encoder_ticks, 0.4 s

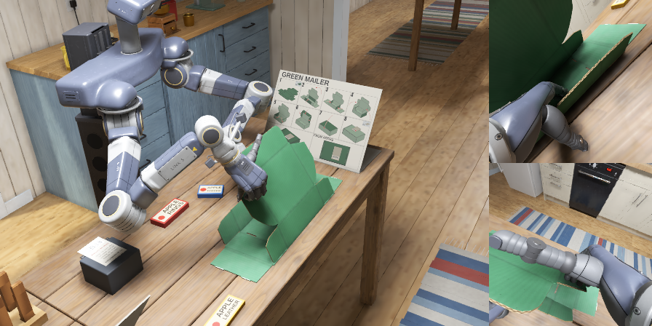R joints 64 68 -59 107 68 -94 56, 474 -252 184, -10 42 -90, 93 -28 -24, 26, tips 122 1 32, 20 41 116, 5 43 114, -11 43 111, -26 47 102. L joints 7 68 -96 96 34 -69 67, 422 -108 16, 1 0 -100, -85 52 -1, 96, tips 15 12 123, 21 -104 125, 5 -110 124, -13 -107 121, -28 -105 102. Torso joints 481. Base. Camera 799 -1385 959, -25 83 -50, 96 26 -6
2779,2820,1373,3262,2824,979,2682,26,122,1,32,20,41,116,5,43,114,-11,43,111,-26,47,102,2130,2827,951,3144,2432,1262,2813,96,15,12,123,21,-104,125,5,-110,124,-13,-107,121,-28,-105,102,481,0,0,2048

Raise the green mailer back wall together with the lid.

2805,2772,1295,3341,2828,901,2735,26,122,0,31,20,42,117,5,42,114,-11,41,110,-20,46,101,2124,2827,953,3125,2463,1263,2794,96,15,12,123,21,-106,124,5,-104,126,-12,-108,121,-28,-105,102,481,0,0,2048
